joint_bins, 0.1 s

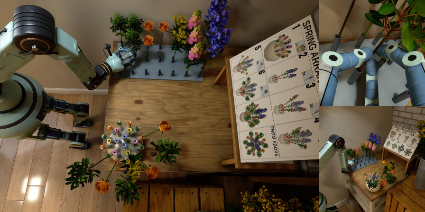R joints -11 37 130 -34 -78 92, 489 246 91, 70 69 -15, 70 -71 -3, 9, tips 0 -7 144, 12 8 147, -13 8 146. Torso joints 204. Base. Camera 589 -324 955, 4 32 -95, 100 1 4

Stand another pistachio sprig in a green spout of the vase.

128 123 129 128 131 130 0 128 128 128 128 128 128 128 128 128 128 128 128 128
